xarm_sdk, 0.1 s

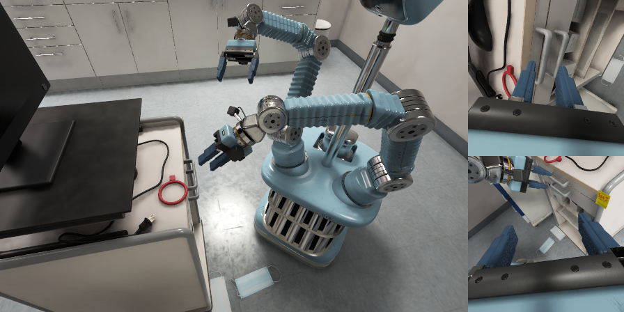R 221 -353 888, 82 28 -50, 25 -96 -13, 94. L 480 -270 772, 47 -55 -70, -50 49 -72, 33. Camera 812 22 1273, -58 -36 -73, -55 84 2
right.set_servo_cartesian([221.3, -353.2, 887.5, -165.6, -58.9, 2.4])
right.set_gripper_position(850)
left.set_servo_cartesian([479.7, -270.4, 772.2, -134.2, -2.5, -137.2])
left.set_gripper_position(297)

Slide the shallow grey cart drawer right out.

right.set_servo_cartesian([221.2, -353.2, 887.5, -165.7, -59.0, 2.5])
left.set_servo_cartesian([481.9, -273.3, 769.1, -134.2, -2.5, -137.2])
left.set_gripper_position(269)
